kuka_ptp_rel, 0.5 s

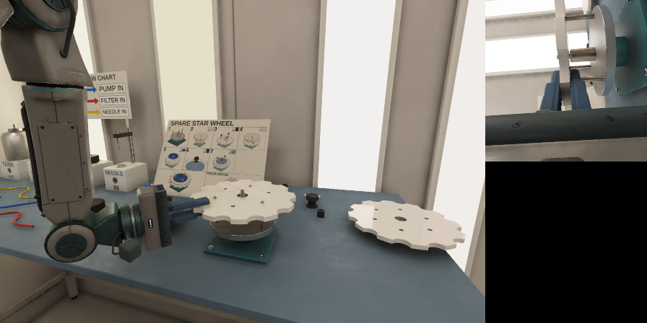R joints 4 58 5 122 -124 94 88, 562 -178 971, 55 -84 1, 0 -1 -100, 10. Torso joints 599. Base. Camera 112 -314 1172, 97 11 -23, 11 -99 -2

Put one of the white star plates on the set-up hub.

PTP_REL {A1 0.10, A2 1.94, A3 0.13, A4 -0.98, A5 -0.12, A6 0.69, A7 0.68}
GRIP(0.0)
